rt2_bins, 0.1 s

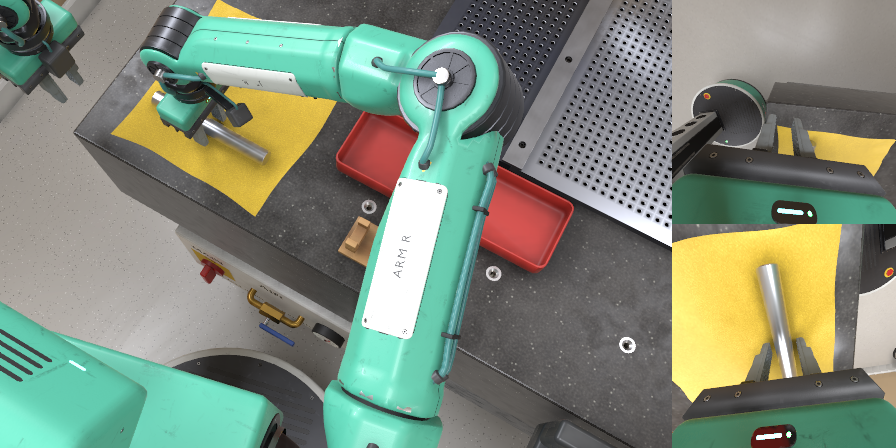R 517 94 868, 0 0 -100, -97 25 0, 37. L 491 287 935, 0 0 -100, 95 -31 0, 24. Camera 118 -231 1788, 31 10 -94, 28 -96 -1

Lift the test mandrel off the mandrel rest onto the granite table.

0 128 128 128 128 128 128 168 128 128 128 128 128 128 200
